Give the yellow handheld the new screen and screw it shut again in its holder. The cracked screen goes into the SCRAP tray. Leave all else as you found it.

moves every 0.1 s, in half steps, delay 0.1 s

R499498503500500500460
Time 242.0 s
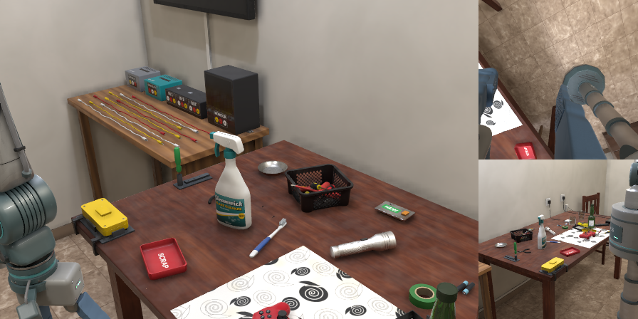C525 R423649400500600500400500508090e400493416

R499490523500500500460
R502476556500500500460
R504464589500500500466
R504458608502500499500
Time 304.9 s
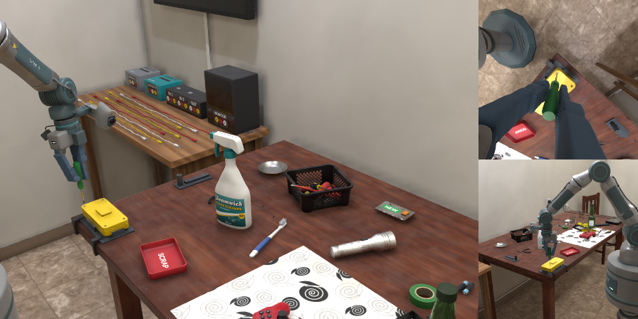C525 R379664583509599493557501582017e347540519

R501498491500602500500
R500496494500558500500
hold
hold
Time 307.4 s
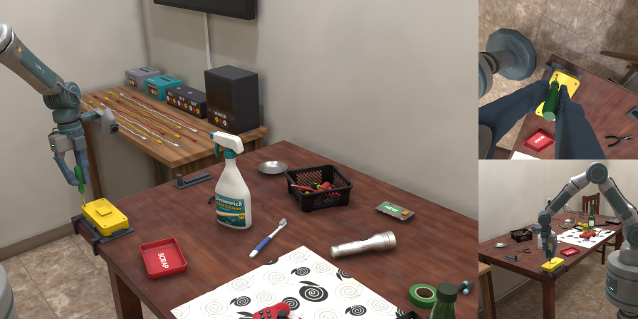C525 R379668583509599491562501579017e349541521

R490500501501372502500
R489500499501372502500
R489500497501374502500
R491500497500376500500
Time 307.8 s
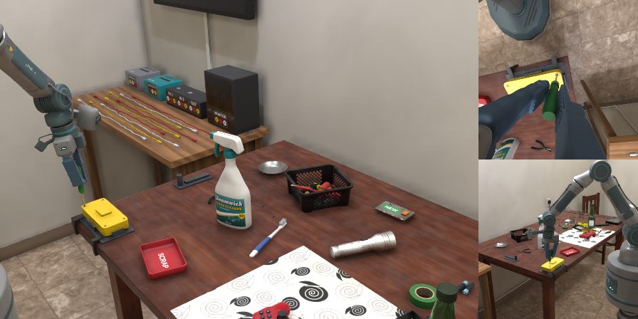C525 R377668584512599502477501597017e346539518

R490500495500378500500
R491500492500380500500
R493500492498382501500
R495500491498384501500
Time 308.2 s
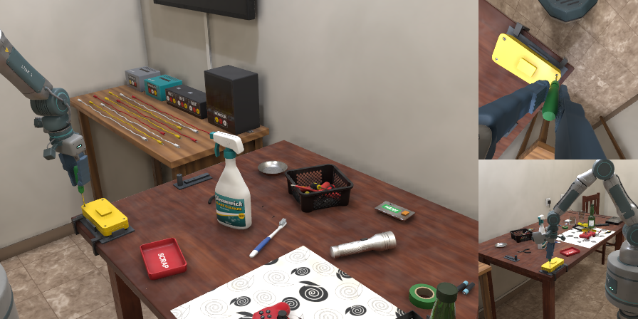C525 R375668583507599511411501546017e346536514

R497500490498386501500
R499500490500384500500
R501500489500382500500
R503500489500378500500
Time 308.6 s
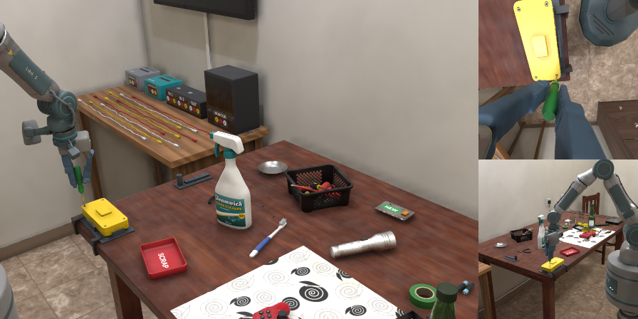C525 R375668581497599513406502467017e348536512

R503500491497376499500
R505500490499374498500
R506500492499372498500
R508500493499372498500
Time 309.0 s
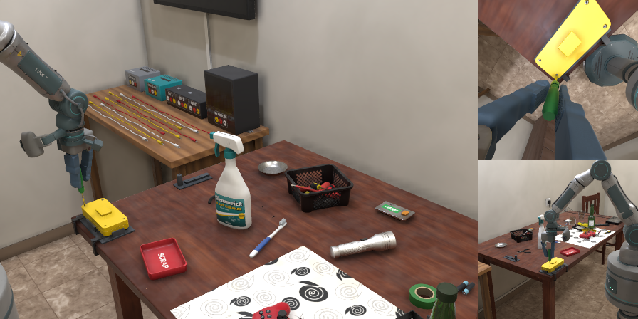C525 R376668580488599506465502406017e352538514

R510500497499372498500
R508500499499374498500
R509500501501374497500
R504496501501400497500
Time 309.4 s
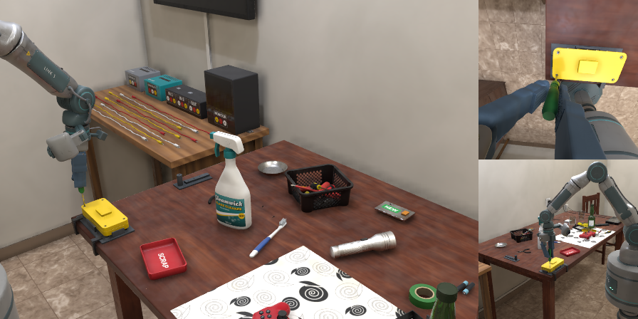C525 R378668579488599495551502414017e354541518

R502490499502456499500
R497484499502522499500
R494484496502580499500
R491490497500612500500
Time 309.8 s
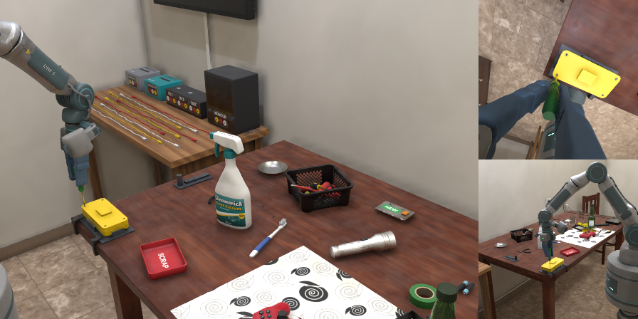C525 R378666580490599494565502424017e353541519

R489494497498622501500
R489494499498622501500
R490492501500624500500
R490492503502624499500
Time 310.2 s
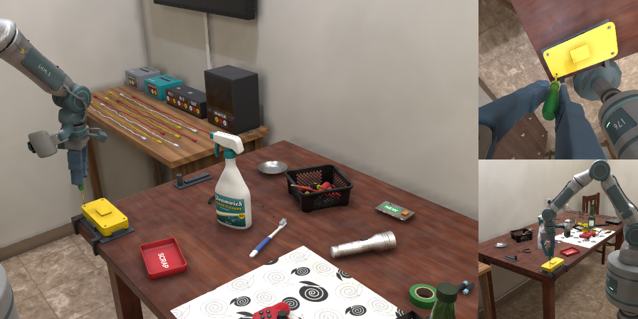C525 R376665579489599503486501401017e352538515

R491494505501624502500
R494494506501622502500
R496496508500620500500
R496496506500618500500
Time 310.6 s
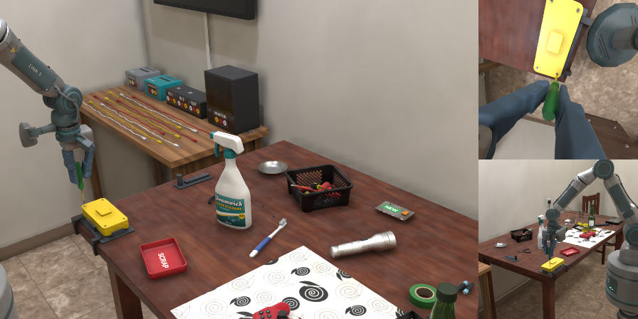C525 R375665581494599511415501447017e350536511

R498496507502618499500
R501496508502618499500
R502498506500620500500
R504498505500620500500
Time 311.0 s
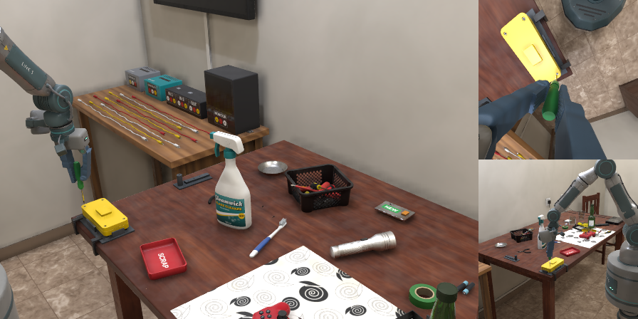C525 R375664583504599512404501526017e347535511

R506498504499622498500
R507496502499622498500
R508498499499624498500
R508498499502624499500
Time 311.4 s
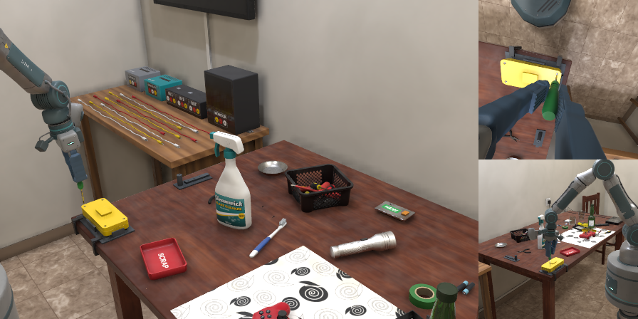C525 R377664584511599504456501590017e345536514

R508498498502626499500
R506496494499626498500
R506498492497624499500
R506498492499624498500
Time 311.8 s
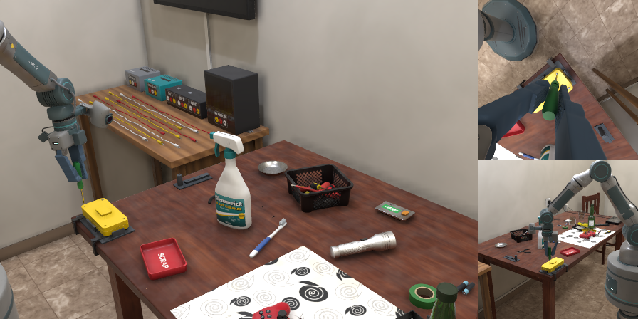C525 R378664583511599495532501595017e347539518

R503498491500624500500
R501496489500614500500
R500496494500572500500
R499498496
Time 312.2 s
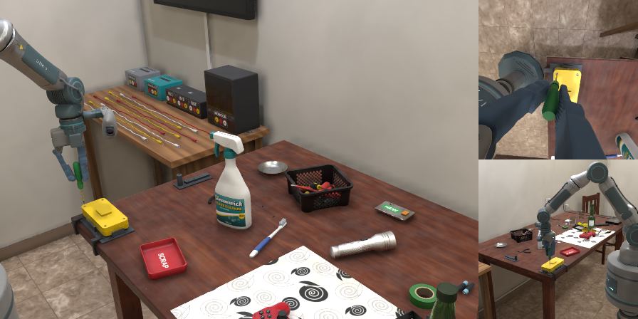C525 R379664581502599489595501532017e349541520

hold
R497498499500500500500
hold
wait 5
R499504498500502500500
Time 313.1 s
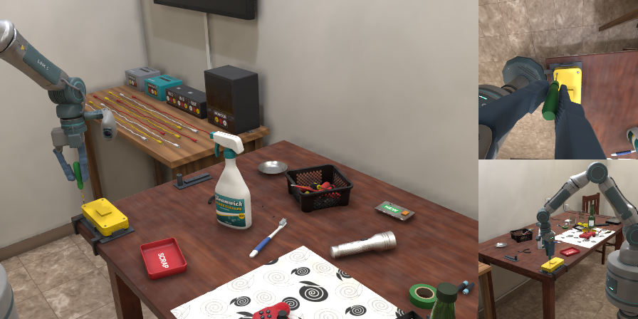C525 R379665581502599488596501527017e350541520

R499510498500506500500
R499512498
R497508499
R497504497
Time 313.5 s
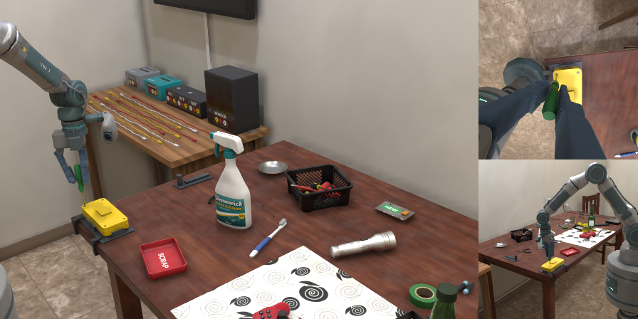C525 R379667582501599488597502524017e350542521

R497504497
hold
hold
R499500503500450500500
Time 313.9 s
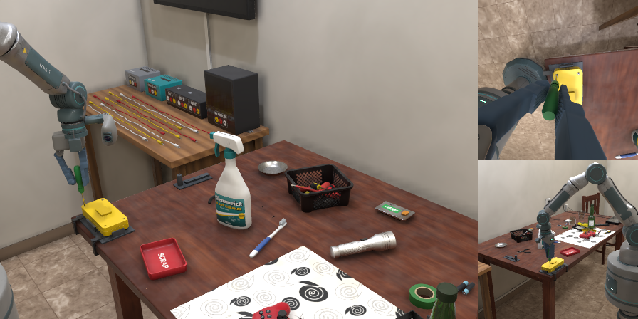C525 R379668581501599488597501524017e351542522

R497500505500400500500
R496500506500374500500
R494500506500372500500
R491500505500372500500
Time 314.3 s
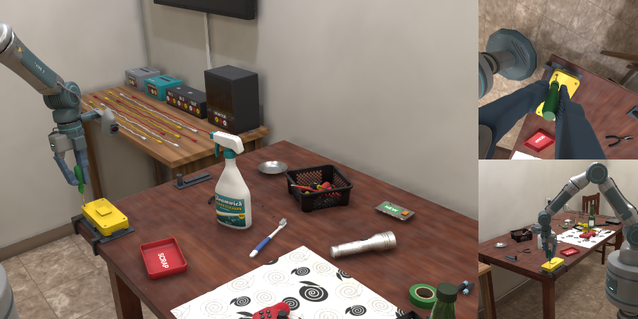C525 R379668583509599491562502578017e349541521

R490500501501372502500
R489500499501372502500
R489498497501372502500
R490500495500374500500
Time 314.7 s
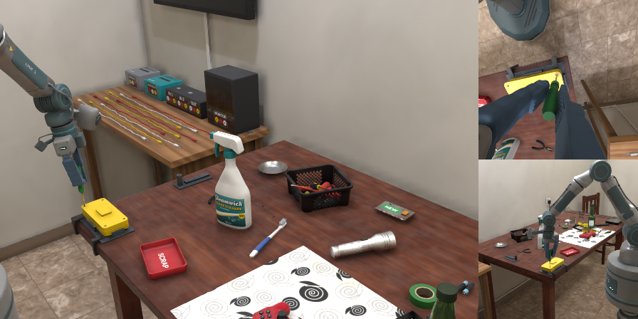C525 R377668584512599502477501597017e346539518

R492500494500378500500
R494500494498382501500
R493498492498384501500
R495500491498384501500
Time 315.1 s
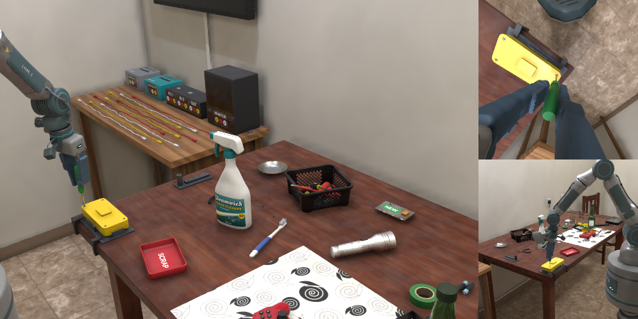C525 R376668583507599510412501547017e346536514

R496500489500384500500
R498500488499382498500
R501500489499382498500
R503500491497378499500
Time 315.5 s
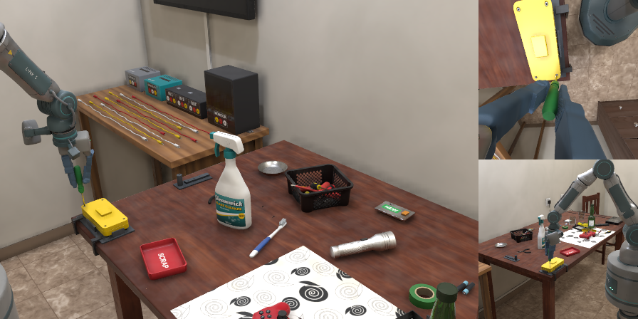C525 R375668581497599513406502467017e349536512

R505500490497376499500
R505500490499374498500
R506500492499374498500
R507500496499372498500
